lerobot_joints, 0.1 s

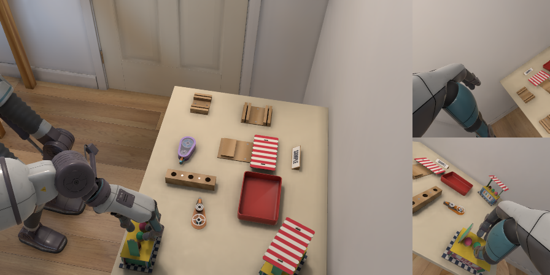R joints 89 79 -73 120 54 -54 46, 659 -383 900, 1 0 -100, 100 8 1, 23, tips 22 36 153, 30 79 154, 6 80 154. L joints 101 53 -32 109 64 -108 37, 706 332 1264, 0 0 -100, -100 0 0, 119, tips 22 14 152, 30 -130 154, 6 -130 154. Torso joints 432. Base. Camera 940 -886 1885, -15 64 -76, 97 25 2
{"right_j1.pos": 88.9, "right_j2.pos": 78.7, "right_j3.pos": -72.8, "right_j4.pos": 119.9, "right_j5.pos": 53.5, "right_j6.pos": -54.4, "right_j7.pos": 46.2, "right_grip.pos": 19, "right_thumb_x.pos": 21.5, "right_thumb_y.pos": 36.1, "right_thumb_z.pos": 153.4, "right_index_x.pos": 30.0, "right_index_y.pos": 79.5, "right_index_z.pos": 154.2, "right_middle_x.pos": 5.5, "right_middle_y.pos": 79.9, "right_middle_z.pos": 154.3, "left_j1.pos": 100.9, "left_j2.pos": 52.8, "left_j3.pos": -32.5, "left_j4.pos": 109.2, "left_j5.pos": 64.4, "left_j6.pos": -107.7, "left_j7.pos": 36.6, "left_grip.pos": 100, "left_thumb_x.pos": 21.5, "left_thumb_y.pos": 13.7, "left_thumb_z.pos": 151.9, "left_index_x.pos": 29.9, "left_index_y.pos": -129.6, "left_index_z.pos": 153.6, "left_middle_x.pos": 5.8, "left_middle_y.pos": -130.1, "left_middle_z.pos": 154.5, "t1.pos": 431.8, "forward.pos": 0.0, "left.pos": 0.0, "turn_left.pos": 0.0}

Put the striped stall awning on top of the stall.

{"right_j1.pos": 91.8, "right_j2.pos": 78.1, "right_j3.pos": -69.8, "right_j4.pos": 120.8, "right_j5.pos": 57.8, "right_j6.pos": -59.4, "right_j7.pos": 44.5, "right_grip.pos": 24, "right_thumb_x.pos": 21.5, "right_thumb_y.pos": 32.6, "right_thumb_z.pos": 153.4, "right_index_x.pos": 30.1, "right_index_y.pos": 83.5, "right_index_z.pos": 154.2, "right_middle_x.pos": 5.5, "right_middle_y.pos": 83.4, "right_middle_z.pos": 154.3, "left_j1.pos": 100.8, "left_j2.pos": 52.7, "left_j3.pos": -32.5, "left_j4.pos": 109.1, "left_j5.pos": 64.4, "left_j6.pos": -107.7, "left_j7.pos": 36.6, "left_grip.pos": 100, "left_thumb_x.pos": 21.5, "left_thumb_y.pos": 13.7, "left_thumb_z.pos": 151.9, "left_index_x.pos": 29.9, "left_index_y.pos": -129.6, "left_index_z.pos": 153.6, "left_middle_x.pos": 5.8, "left_middle_y.pos": -130.1, "left_middle_z.pos": 154.5, "t1.pos": 431.8, "forward.pos": 0.0, "left.pos": -0.1, "turn_left.pos": 0.0}
